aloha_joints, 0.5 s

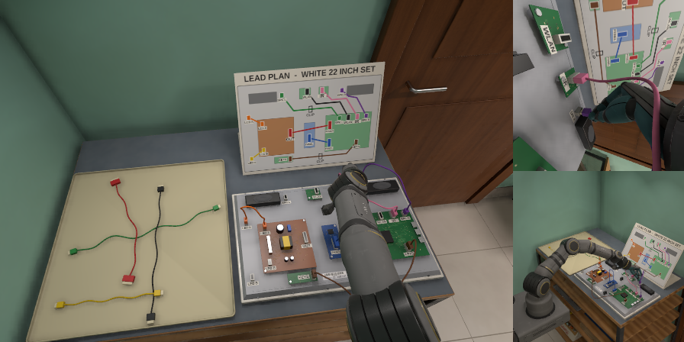R joints -20 63 -34 68 -26 20 22, 675 -105 910, 0 -62 -78, 100 -1 0, 0, tips 7 40 104, 16 35 103, 5 38 57. Torso joints 587. Base. Camera 255 233 1601, 58 -7 -81, -12 -99 0
[-0.349, 1.099, -0.593, 1.194, -0.451, 0.342, 0.381, 0.00, 0.007, 0.040, 0.104, 0.016, 0.035, 0.103, 0.005, 0.038, 0.057, 0.587, 0.000, 0.000, 0.000]

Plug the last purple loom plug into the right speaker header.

[-0.349, 1.134, -0.613, 1.181, -0.446, 0.307, 0.416, 0.00, 0.015, 0.062, 0.095, 0.019, 0.018, 0.093, 0.005, 0.039, 0.054, 0.587, 0.000, 0.000, 0.000]
